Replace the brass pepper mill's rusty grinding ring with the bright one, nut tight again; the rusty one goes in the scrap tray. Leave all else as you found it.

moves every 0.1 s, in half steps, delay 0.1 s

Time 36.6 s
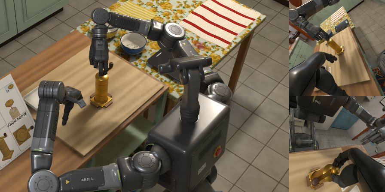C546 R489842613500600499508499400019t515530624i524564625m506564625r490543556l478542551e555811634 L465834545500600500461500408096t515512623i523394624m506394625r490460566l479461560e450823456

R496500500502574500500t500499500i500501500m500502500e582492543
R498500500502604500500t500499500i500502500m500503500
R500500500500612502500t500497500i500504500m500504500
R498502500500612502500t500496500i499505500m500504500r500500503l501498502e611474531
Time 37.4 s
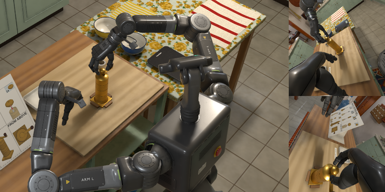C546 R489842613501600501409501458030t515525625i524570626m506570625r490541560l479539554e582801643 L465834545500600500461500408096t515512623i523394624m506394625r490460566l479461560e450823456

R496500498500590502500r500500502l500500502
R496500498500592502500r500500502l500500502e503440474
R496502498500594500500r500500502
R494500500500602500500l500500501e462440458
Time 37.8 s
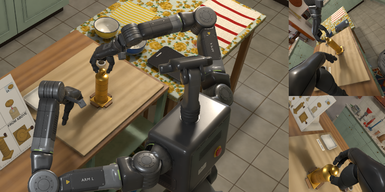C546 R490842612501600500401500514030t515525625i524570626m506570625r490541564l479539558e583789638 L465834545500600500461500408096t515512623i523394624m506394625r490460566l479461560e450823456

R494500500500608500500r500499501
R494500500502610500500e434452443
R496502498502614500500
R496500498500614500500e427474437
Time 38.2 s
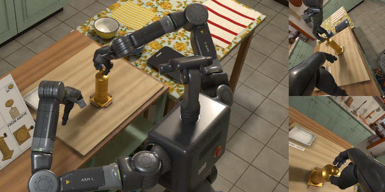C546 R489842612500600500444500583030t515525625i524570626m506570625r490540566l478539559e570778627 L465834545500600500461500408096t515512623i523394624m506394625r490460566l479461560e450823456

R496502500500614498500
R496502500500612498500
R496504498500614498500e438506449
R496502500500614500500
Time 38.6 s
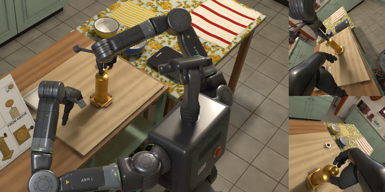C546 R489842612500600500513500599030t515525625i524570626m506570625r490540566l478539559e553777615 L465834545500600500461499408096t515512623i523394624m506394625r490460566l479461560e450823457

R496500498500590500500
R496504498500544498500e490506492
R496502500
hold
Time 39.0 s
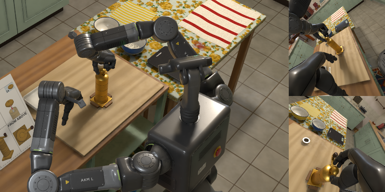C546 R489842612500600500574500567030t515525625i524570626m506570625r490540566l478539559e543781607 L465834545500600500461499408096t515512623i523394624m506394625r490460566l479461560e450823456

hold
R494502498498502500500t500504500i500495500m500497500
R494502500498506500500t500506500i500493500m500491500
R496502500500508500500i500493500m500489500
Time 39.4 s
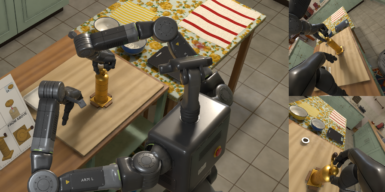C546 R489842612500600500575500566029t515525625i524569626m506569625r490540566l478539559e542780607 L465834545500600500461500408096t515512623i523394624m506394625r490460566l479461560e450823456

R496502500500500500500t499505500i500493500m500494500
R496502500500458500500t500504499i499497499m500499499
R496502500500414500500t501510497i499495498m500498497r500500498l501500499
R496502498500390500500t501515495i498493497m500495496r500500497l501500497e576460541
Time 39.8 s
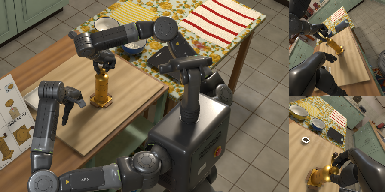C546 R489842612500600500569500572020t515528625i525563626m506563626r490540566l478539559e544780608 L465834545500600500461500408096t515512623i523394624m506394625r490460566l479461560e450823456

R496500500500386500500t501515495m500494497
R496500500500388500500r500500497l501500497
R496500500500388500500r500500497l501501498e597496566
R496498500500388500500l501501498
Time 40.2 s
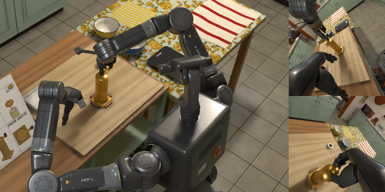C546 R489842612500600500495500600018t516530624i524563626m506563625r490540563l479539556e558775618 L465834545500600500461500408096t515512623i523394624m506394625r490460566l479461560e450823456

R498498500500386500500r500500497l500500498
R498500500500388500500t500511497i499493498m500495498l500500498e599544570
R498500500500392500500t501513496i499492497m500494498r500501497l500500498
R496500500500398500500l500501498
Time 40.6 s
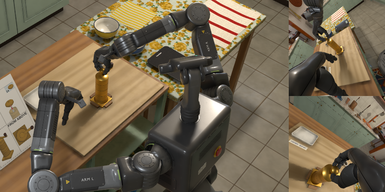C546 R489842612500600500424501564018t516530624i524563626m506563625r490540559l479540554e576781631 L465834546500600500461500408096t515512623i523394624m506394625r490460566l479461560e450823456

R496500500500404500500
R496500500500408500500t500511497i499493498m500495498r499501499l500501499
R496500500500410500500t500510498i499494499m500496499l500501499e519580535
R496500502500408500500r500501499
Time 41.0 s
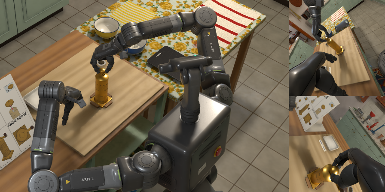C546 R489842612500600500400500499018t516530624i524563625m506563625r490541557l479541552e584793640 L465834546500600500461500408096t515512623i523394624m506394625r490460566l479461560e450823456

R498502502500406498500t500510498i499495499r500501499
R496502502500402498500t500510497i499494498
R496502502500396498500t500511497i498493498m500495498r500501499
R496502502500390500500t500513496i498492497m500494497e433528485
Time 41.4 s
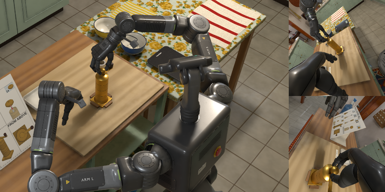C546 R489842613501600500423501436019t516530624i524564626m506564626r490542556l478541551e578806643 L465834545500600500461500408096t515512623i523394624m506394625r490460566l479461560e450823456

R496502500500386500500
R496502500500388498500e412504460
R496500500500416498500
R496496500502458498500
